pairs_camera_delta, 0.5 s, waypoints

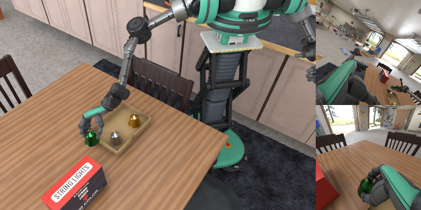R -276 125 1020, -11 97 20, -99 -13 11, 41, tips 15 19 124, 21 75 125, 4 75 125, -12 69 122, -28 72 109. L 506 -144 852, -95 18 27, 10 -63 77, 96, tips 15 12 123, 21 -106 124, 4 -106 125, -13 -107 122, -28 -104 102. Camera 1836, 1 -69 -72

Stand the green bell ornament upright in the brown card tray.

R: position x=+58 y=-74 z=+49 rotation rx=-0.1 ry=+14.9 rz=+15.2 grip=-14 thumb thumb_x=+1 thumb_y=+11 thumb_z=-2 index index_x=+0 index_y=-6 index_z=-1 middle middle_x=+0 middle_y=-4 middle_z=-1 ring ring_x=+0 ring_y=+0 ring_z=+0 little little_x=+0 little_y=+0 little_z=+0 | L: position x=+0 y=+0 z=+0
